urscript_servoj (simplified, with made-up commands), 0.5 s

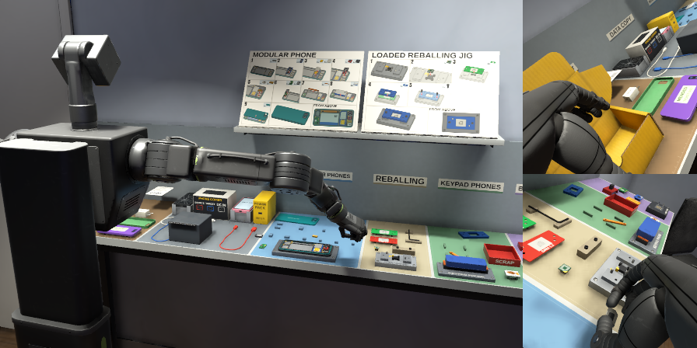R joints 70 86 -98 84 43 -46 119, 459 -645 74, 37 4 -93, 11 -99 0, 5, tips 15 26 90, 16 50 91, 5 36 57, -9 34 51, -18 34 46. L joints 132 116 -131 108 115 -57 -44, 386 421 171, 15 -30 -94, -81 51 -29, 81, tips 13 10 103, 18 -89 104, 3 -89 105, -11 -90 102, -24 -88 86. Torso joints 770. Base. Camera -952 -751 667, 93 27 -26, 28 -96 0
right: servoj([1.2162, 1.5037, -1.7055, 1.4597, 0.7451, -0.8072, 2.0731])
right: rq_move(240)
right: set_thumb([0.015, 0.026, 0.090])
right: set_index([0.016, 0.050, 0.091])
right: set_middle([0.005, 0.036, 0.057])
right: set_ring([-0.009, 0.034, 0.051])
right: set_little([-0.018, 0.034, 0.046])
left: servoj([2.3122, 2.0308, -2.2880, 1.8921, 2.0142, -0.9914, -0.7628])
left: rq_move(0)
left: set_thumb([0.013, 0.010, 0.103])
left: set_index([0.018, -0.089, 0.104])
left: set_middle([0.003, -0.089, 0.105])
left: set_ring([-0.011, -0.090, 0.102])
left: set_little([-0.024, -0.088, 0.086])
set_torso([0.770])
set_base([0.000, 0.000, 0.0000])

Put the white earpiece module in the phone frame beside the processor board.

right: servoj([1.2180, 1.5041, -1.7028, 1.4546, 0.7539, -0.8051, 2.0617])
right: rq_move(252)
right: set_thumb([0.015, 0.029, 0.089])
right: set_index([0.016, 0.047, 0.091])
right: set_ring([-0.009, 0.035, 0.051])
left: servoj([2.3108, 2.0299, -2.2868, 1.8973, 2.0108, -0.9889, -0.7573])
set_base([0.001, -0.005, -0.0001])
